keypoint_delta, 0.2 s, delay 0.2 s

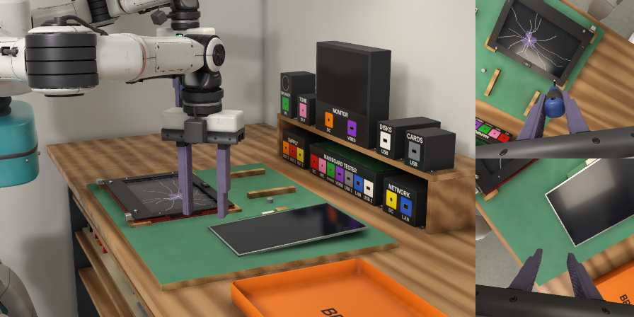R -61 391 1166, 0 100 0, 95 0 -30, 50. L -118 294 1635, 0 100 0, -87 0 49, 31. Base. Camera 489, 0 25 97, 100 2 0

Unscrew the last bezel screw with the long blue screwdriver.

R500500500 L501503499539500495460500505 B500500500
